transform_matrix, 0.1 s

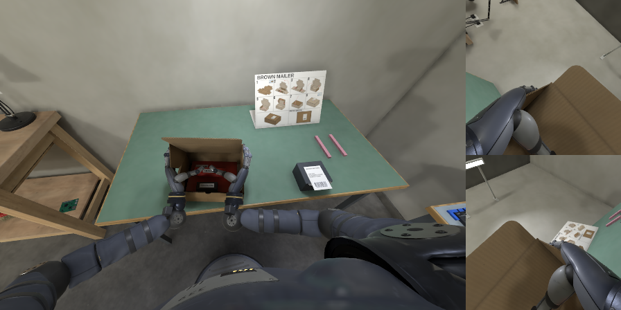R 478 -79 1023, 91 35 24, 28 -92 27, 96, tips 15 -23 117, 22 117 117, 4 117 119, -12 116 115, -28 115 94. L 516 65 1016, 60 -75 29, -68 -67 -31, 96, tips 15 23 117, 21 -118 117, 4 -118 119, -13 -117 116, -28 -114 95. Base. Head -13 51. Camera 125 -17 1478, 61 -14 -78, -23 -97 0
right matrix: -0.320 0.281 0.905 0.478 0.179 -0.920 0.349 -0.079 0.930 0.274 0.244 1.023; gripper: 0.096; thumb: 0.015 -0.023 0.117; index: 0.022 0.117 0.117; middle: 0.004 0.117 0.119; ring: -0.012 0.116 0.115; little: -0.028 0.115 0.094
left matrix: -0.426 -0.679 0.598 0.516 0.013 -0.666 -0.746 0.065 0.904 -0.310 0.293 1.016; gripper: 0.096; thumb: 0.015 0.023 0.117; index: 0.021 -0.118 0.117; middle: 0.004 -0.118 0.119; ring: -0.013 -0.117 0.116; little: -0.028 -0.114 0.095
base: 0.000 0.000 0.000
head: -0.229 0.896

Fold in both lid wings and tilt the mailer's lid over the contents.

right matrix: -0.326 0.411 0.851 0.467 0.229 -0.839 0.493 -0.074 0.917 0.355 0.180 1.015; thumb: 0.014 -0.023 0.116; index: 0.022 0.099 0.123; middle: 0.004 0.103 0.122; ring: -0.012 0.113 0.117
left matrix: -0.443 -0.746 0.497 0.505 -0.035 -0.539 -0.842 0.065 0.896 -0.390 0.213 1.012; index: 0.022 -0.097 0.124; middle: 0.005 -0.103 0.123; ring: -0.012 -0.116 0.117; little: -0.028 -0.115 0.094
